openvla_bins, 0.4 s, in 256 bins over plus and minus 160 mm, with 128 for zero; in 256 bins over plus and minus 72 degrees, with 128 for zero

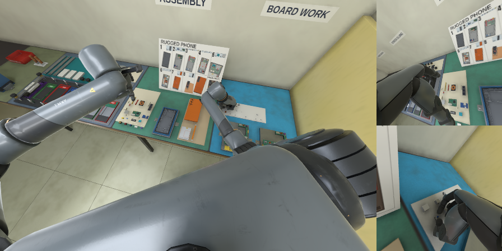R 242 -114 818, 0 50 87, 98 -16 10, 3, tips 18 33 108, 25 60 109, 6 44 75, -13 41 67. L -253 -164 554, 0 48 88, 34 83 -45, 96, tips 17 13 122, 29 -106 123, 6 -107 125, -18 -107 121. Base. Camera 676, 0 -48 -88

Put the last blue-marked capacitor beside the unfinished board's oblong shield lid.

128 129 130 128 128 128 0 128 134 128 128 124 128 128 128 128 128 128 128 128 128 128 128 128 128 255 128 128 128 128 128 128 128 128 128 128 128 128 128 128 128
